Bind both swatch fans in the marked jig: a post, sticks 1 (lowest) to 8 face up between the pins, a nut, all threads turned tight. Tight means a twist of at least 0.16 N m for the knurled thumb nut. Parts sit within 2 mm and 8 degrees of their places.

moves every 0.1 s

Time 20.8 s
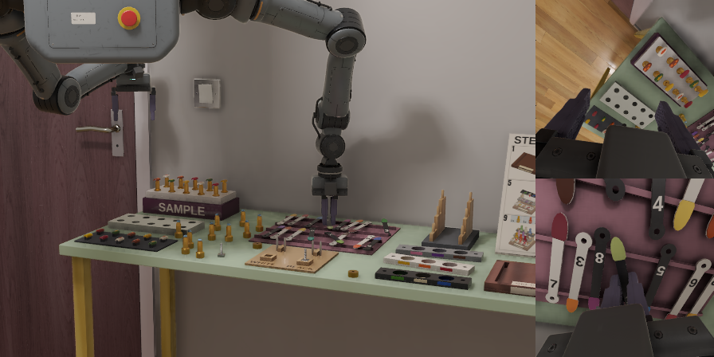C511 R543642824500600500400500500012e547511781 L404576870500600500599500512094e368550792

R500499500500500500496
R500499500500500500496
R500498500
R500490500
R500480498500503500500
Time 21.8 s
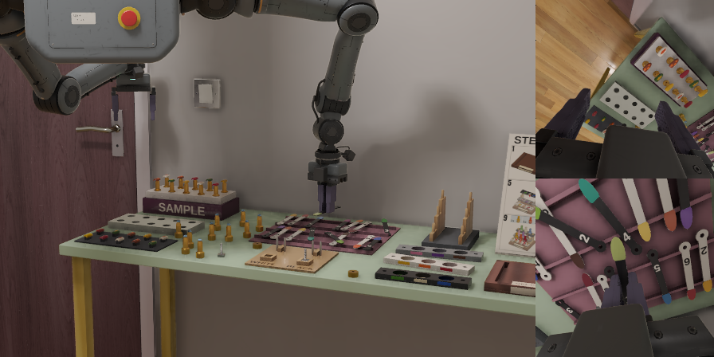C511 R540630811500600500419500558012e552498771 L405576870500600500599500512094e368550792

R493501463499551500500
R493500463500550500500
R493500462500550500500
R493500462500551501500
R493500463500551501500
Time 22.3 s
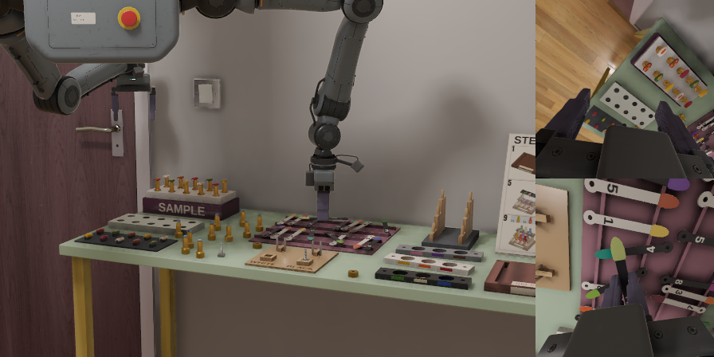C511 R536630790500600500503500600012e554491766 L404576869500600500599500512094e368550792

R493500463500551500500
R493500463500551500500
R493501463500551500500
R493501462500551500500
R493500462500550500500
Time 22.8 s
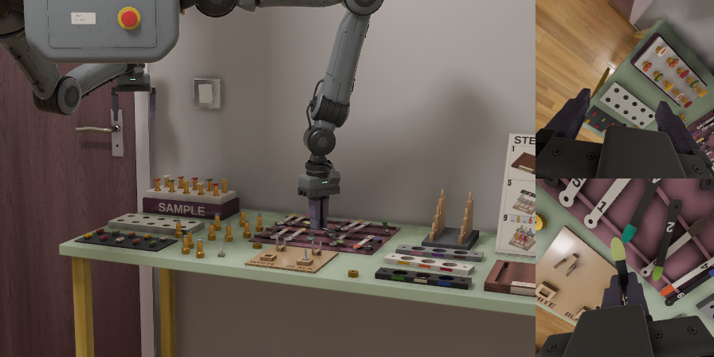C511 R532630767501600500590499544012e554488763 L404576870500600500599500512094e368550792

R493500463500550500500
R493500463500551501500
R493501464500548501500
R495506472500535500500
R496510481500520500500
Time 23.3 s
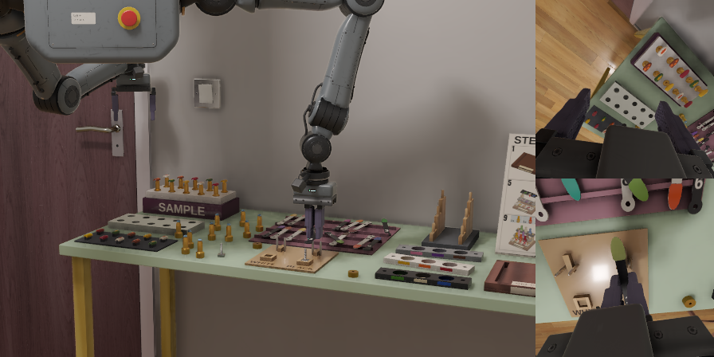C511 R528632749500600500594500466012e554491762 L405576869500600500599500512094e368550792

R498507491500509500500
hold
hold
hold
R500502500
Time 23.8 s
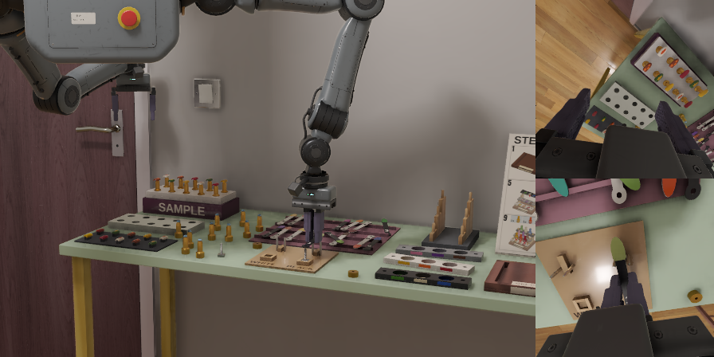C511 R528633747501600500592499461012e554493762 L404576869500600500599500512094e368550792

R499503500499500500500
R499504500
R500505500
R500509500
R500512500
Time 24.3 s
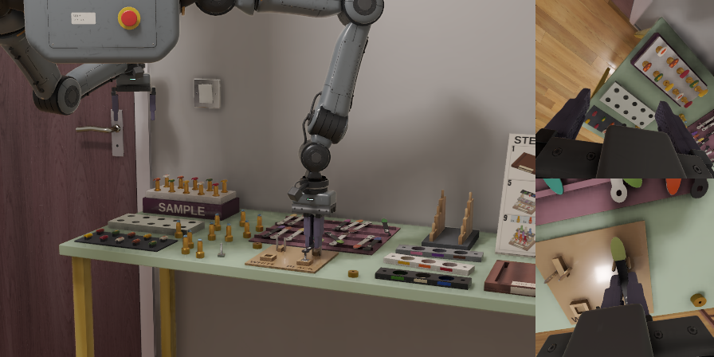C511 R528636747501600499592499461012e554496763 L405576869500600500599500512094e368550792

R500513500
R500512500
R500507500
hold
hold
R499500500500500500510
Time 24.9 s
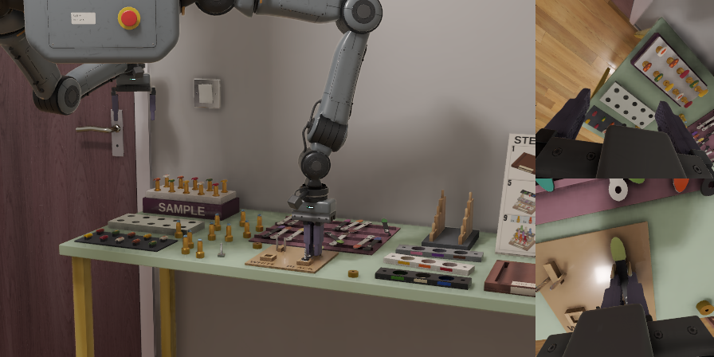C511 R528641747501600499592499461012e553500763 L405576870500600500599500512094e368550792

hold
R500500500
hold
hold
hold
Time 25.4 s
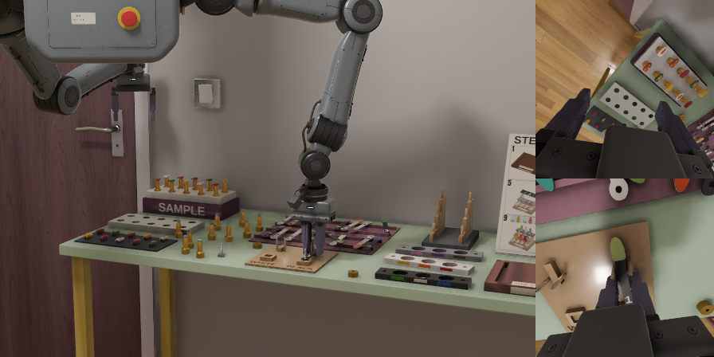C511 R528641747501600499592499461022e553501763 L404576870500600500599500512094e368550792

R500492500
R500477500
R502473504500488500500
R504481511500466500500
R504491518501451501500
